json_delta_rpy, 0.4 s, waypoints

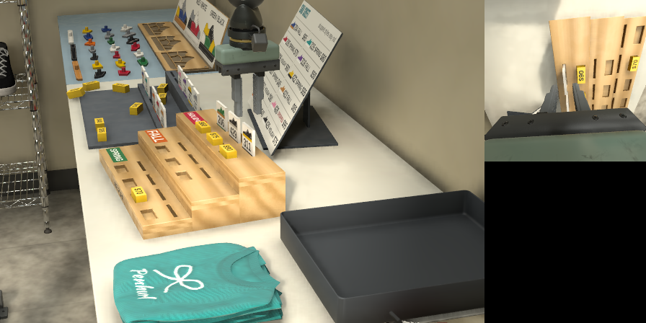R 731 -197 172, 0 1 -100, -99 -11 0, 27. Base. Camera 402 -1608 612, 20 91 -35, 97 -23 -2

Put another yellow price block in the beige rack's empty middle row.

{"base": {"forward": 0.0, "left": 3.9, "turn_left": 0.0}}
